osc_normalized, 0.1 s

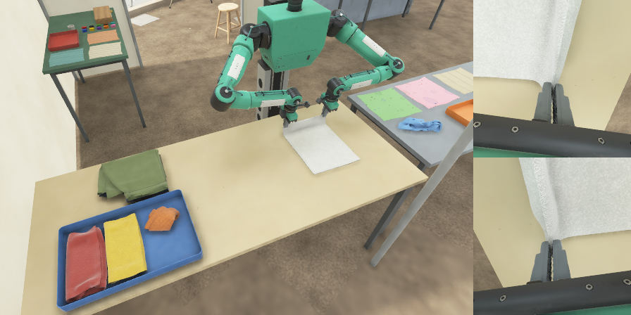R 338 -135 850, -17 0 -99, 99 1 -17, 4. L 331 114 850, -17 0 -98, -98 -1 17, 4. Base. Camera 1423 -798 1870, -66 23 -72, 34 94 -2

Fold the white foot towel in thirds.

[0.069, 0.006, 0.027, 0.002, 0.062, -0.002, 1.00, 0.072, 0.003, 0.019, -0.003, 0.063, 0.000, 1.00, 0.000, 0.000, 0.000]
